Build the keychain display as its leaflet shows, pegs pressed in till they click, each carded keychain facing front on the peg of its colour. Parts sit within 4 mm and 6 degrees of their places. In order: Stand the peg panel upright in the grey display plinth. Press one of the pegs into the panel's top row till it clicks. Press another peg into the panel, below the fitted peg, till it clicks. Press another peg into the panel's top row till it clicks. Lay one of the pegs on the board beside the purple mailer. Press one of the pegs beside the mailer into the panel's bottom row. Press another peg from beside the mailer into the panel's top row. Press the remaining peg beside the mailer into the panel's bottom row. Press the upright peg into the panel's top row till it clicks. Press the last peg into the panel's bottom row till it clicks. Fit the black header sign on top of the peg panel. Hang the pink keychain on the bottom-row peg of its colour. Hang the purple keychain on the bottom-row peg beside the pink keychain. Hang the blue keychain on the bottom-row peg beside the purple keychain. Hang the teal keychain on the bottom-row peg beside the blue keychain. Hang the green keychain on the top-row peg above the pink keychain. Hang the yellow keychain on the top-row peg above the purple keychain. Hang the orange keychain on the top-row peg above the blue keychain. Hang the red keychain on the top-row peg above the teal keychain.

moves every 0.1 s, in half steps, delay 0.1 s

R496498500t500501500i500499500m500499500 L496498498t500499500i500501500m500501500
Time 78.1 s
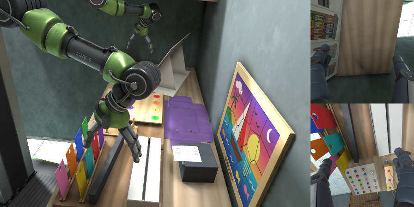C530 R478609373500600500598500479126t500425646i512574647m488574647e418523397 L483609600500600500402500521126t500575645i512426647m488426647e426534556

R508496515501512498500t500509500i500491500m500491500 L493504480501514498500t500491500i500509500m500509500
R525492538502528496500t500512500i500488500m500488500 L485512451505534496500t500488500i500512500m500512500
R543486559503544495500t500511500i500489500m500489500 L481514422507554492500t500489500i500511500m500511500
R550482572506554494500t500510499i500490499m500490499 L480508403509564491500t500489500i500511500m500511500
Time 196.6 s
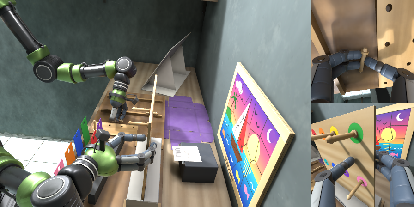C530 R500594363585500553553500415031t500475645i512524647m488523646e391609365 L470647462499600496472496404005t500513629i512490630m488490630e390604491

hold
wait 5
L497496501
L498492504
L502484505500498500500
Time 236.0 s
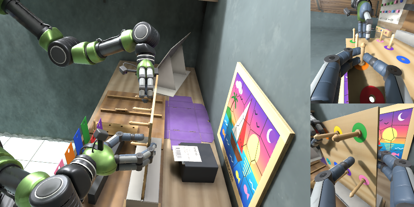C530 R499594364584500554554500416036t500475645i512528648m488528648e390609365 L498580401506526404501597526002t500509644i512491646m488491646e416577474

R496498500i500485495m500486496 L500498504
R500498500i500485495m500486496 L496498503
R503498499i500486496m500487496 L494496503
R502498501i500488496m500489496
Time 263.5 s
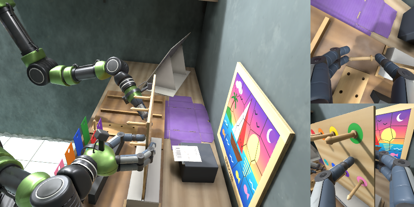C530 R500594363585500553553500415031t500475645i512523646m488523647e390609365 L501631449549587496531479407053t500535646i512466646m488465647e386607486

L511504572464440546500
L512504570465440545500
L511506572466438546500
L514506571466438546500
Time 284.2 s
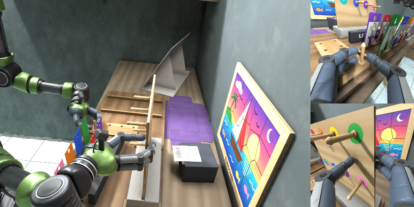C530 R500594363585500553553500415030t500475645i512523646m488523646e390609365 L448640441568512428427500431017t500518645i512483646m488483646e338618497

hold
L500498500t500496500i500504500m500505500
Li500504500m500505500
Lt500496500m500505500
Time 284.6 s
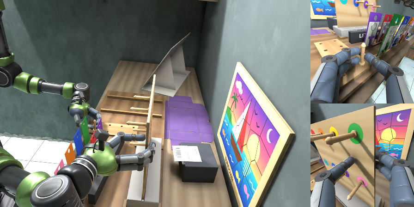C530 R500594363585500553553500415030t500475645i512523646m488523646e390609365 L449640441568512428427500431007t500513645i512488646m488489647e338618497

Lt500501501i500504501m500500499
Lt500498499i500501499m500502498
L497492501t500495497i500503498m500505498
L499482502t500493497i500503498
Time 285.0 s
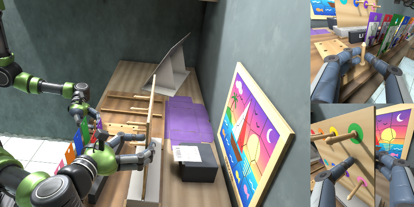C530 R500594363585500553553500415030t500475645i512523646m488523646e390609365 L449640441568512428427500431006t500512645i512490647m488490646e338618497

L505462498502504492500
L514444496506510485500t500495498m500505498
L531432489514518469500i500504498
L543428484523524458500t500498499i500503499m500504499
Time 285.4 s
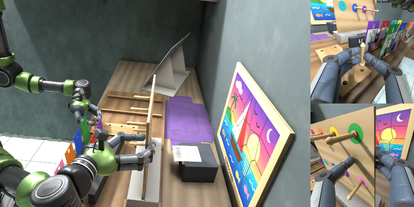C530 R500594363585500553553500415030t500475645i512523646m488523646e390609365 L450634440567511426426505433004t500511645i512489646m488491647e339618497

L553424481527530446500m500503499
L557424478530532444500t500497499
L558424477529534443500
L557424474530532444500
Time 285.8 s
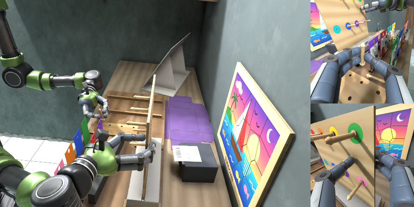C530 R500594363585500553553500415030t500475645i512523646m488523646e390609365 L458622437556505418422535448005t500512645i512489646m488491647e352618496

L555424473530532444500
L556422471531532442500
L556422471531534442500
L556424469531534442500
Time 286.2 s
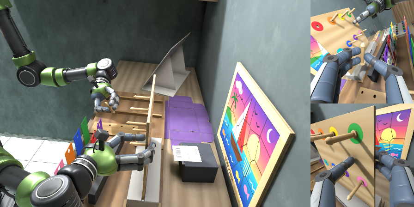C530 R500594363585500553553500415030t500475645i512523646m488523646e390609365 L467610432542503409430565470005t500512645i512489646m488491647e369614495

L556424469530534444500
L554422468530532444500
L554420468530532444500
L552420467531532442500
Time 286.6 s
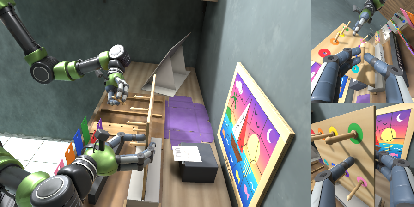C530 R500594363585500553553500415030t500475645i512523646m488523646e390609365 L476599427526508404451587494005t500512645i512489646m488491647e386607491

L554420468531532442500
L554420468530532444500
L557426470528530447500t500496499i500504499m500504499
L560434473525526454500t500497499i500503499m500503499
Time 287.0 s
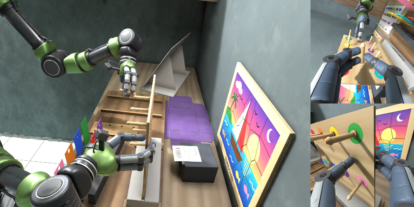C530 R500594363585500553553500415030t500475645i512523646m488523646e390609365 L485587421512518402482597516005t500512645i512489646m488491647e401596487

L556454480517518468500
L550474491
L533490497
hold
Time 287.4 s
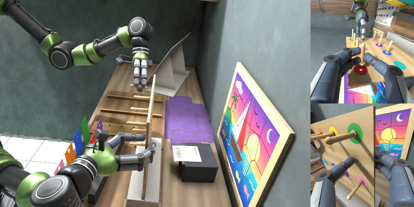C530 R500594363585500553553500415030t500475645i512523646m488523646e390609365 L493580418506525403501597525005t500512645i512489646m488491647e412585483

hold
hold
hold
L496500503499502493500
L497500505500502487500
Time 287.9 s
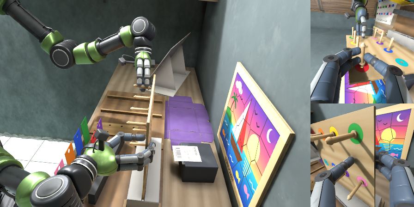C530 R500594363585500553553500415030t500475645i512523646m488523646e390609365 L495580418506526404501597526005t500512645i512489646m488491647e413583482

L499500506
L503498504
L505496503
L506496501
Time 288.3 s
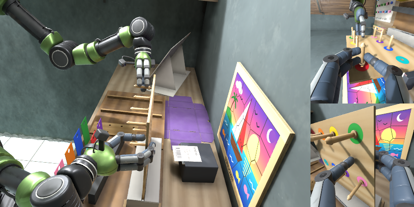C530 R500594363585500553553500415030t500475645i512523646m488523646e390609365 L495580418507525404507596526005t500512645i512489646m488491647e413584483

L506498501
L506498501498500499500
hold
hold
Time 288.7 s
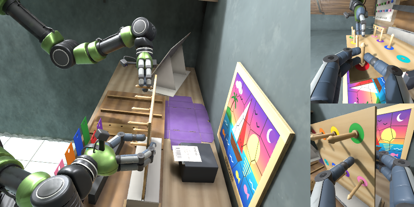C530 R500594363585500553553500415031t500475645i512523646m488524646e390609365 L497580418507525403507596526005t500512645i512489646m488491647e413583482

Ri500500501m500499500 L499498502
hold
Ri500499500
Rm500498500
Ri500498499 Lt500495498i500504498m500504498
Ri500498499 Lt500494498i500505498m500505498
Ri500497499m500497500 L497500501501500498500t500493497i500506497
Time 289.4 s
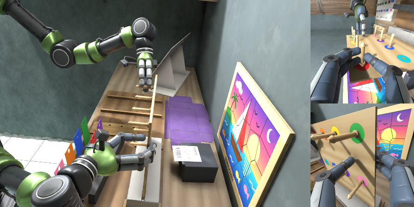C530 R500594363584500553553500416031t500475645i512524647m488524647e390609365 L497580418507525403507597525004t500512645i512490646m488491647e414583483

L499500502m500506497
Lt500492497i500507497m500507497
L502498501
L504498502
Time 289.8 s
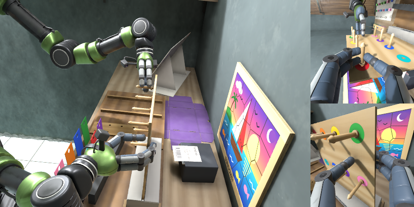C530 R500594363584500553553500416031t500475645i512524647m488523647e390609365 L497580418507525403508596526003t500511645i512490646m488491646e414583482

Lt500493497
Rm500497499 L504498502
hold
Ri500497500
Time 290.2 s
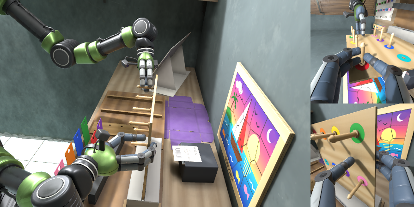C530 R500594363584500554554500416031t500475645i512524647m488524647e390609365 L498580418507525403508596526003t500511644i512490646m488491646e414582482

hold
Ri500496499
hold
Rm500496498 Lt500490496i500509496m500509496
R492498502i500496499 Lt500483491i500515493m500515493
Lt500479488i500518491m500518491
R487498502i500495499 L501496503499500502500
R485498503m500496499 L504496502i500519491m500518491
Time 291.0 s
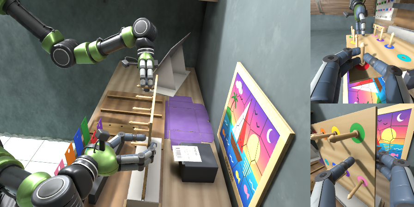C530 R500594363584500554554500416031t500475645i512524647m488524646e390609365 L498580418507525403508596526002t500510644i512490646m488491646e414582482

R481498501i500495498 L507496504t500480490
R480498503m500495499 L510496503
R480498503 L510496503
R481498501i500492498m500493498 L510496503
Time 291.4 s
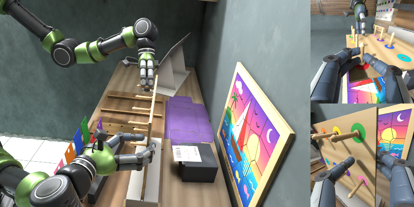C530 R499594363584500554554500416033t500475645i512526647m488525647e390609365 L498580418506525403507597525002t500509643i512490646m488491646e415581482

R481498501i500491497m500491498 L510498503
Ri500490497m500490497
Ri500489497
Ri500488496m500489497
